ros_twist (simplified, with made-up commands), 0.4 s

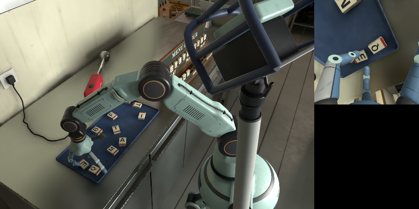R 540 148 53, 0 -1 -100, -20 98 -1, 99, tips 0 -27 147, 98 57 127, -29 16 147. Base. Camera 42 705 971, 23 -71 -66, -96 -29 -1

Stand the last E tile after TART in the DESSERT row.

twist: {linear: {x: 0.002, y: 0.004, z: -0.026}, angular: {x: 0.00, y: 0.00, z: -0.02}}
gripper: {position: 0.099}
thumb: {thumb_x: 0.000, thumb_y: 0.000, thumb_z: 0.000}
index: {index_x: 0.000, index_y: 0.000, index_z: 0.000}
middle: {middle_x: 0.000, middle_y: 0.000, middle_z: 0.000}
cmd_vel: {linear: {x: 0.000, y: 0.000}, angular: {z: 0.000}}
